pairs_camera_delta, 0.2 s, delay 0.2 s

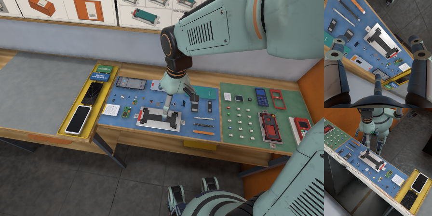R 42 -28 577, 0 53 85, -99 9 -6, 142, tips 0 -82 147, 71 41 147, -71 41 147. Base. Camera 1488, 0 -53 -85

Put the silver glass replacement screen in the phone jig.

position x=+0 y=+0 z=+0 rotation rx=+0.0 ry=+0.1 rz=-0.1 | base forward=+0 left=+68 turn_left=-4.1
